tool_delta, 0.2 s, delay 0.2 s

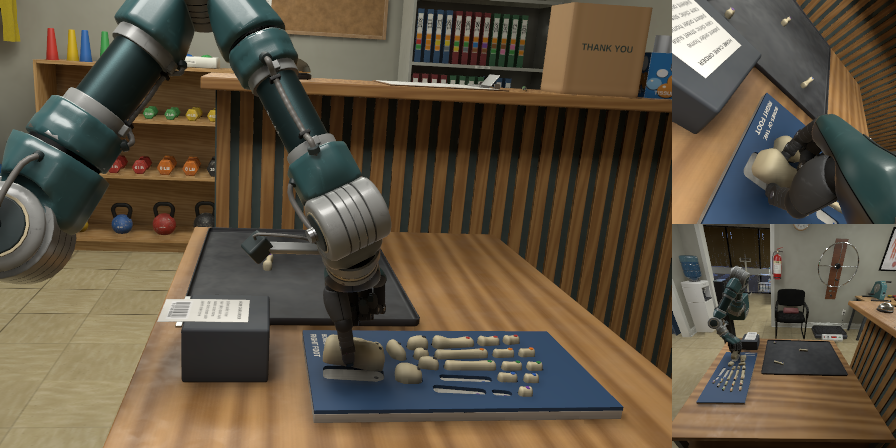R 35 358 749, 16 99 0, -1 0 100, 17, tips 16 24 124, 15 67 126, 7 44 66, -10 42 59, -21 40 53. Base. Camera 413, 1 26 97, 100 -6 0

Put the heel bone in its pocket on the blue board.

R502502509499497499485t500506499i501493498m500500500r500500500l501500501 B500500500
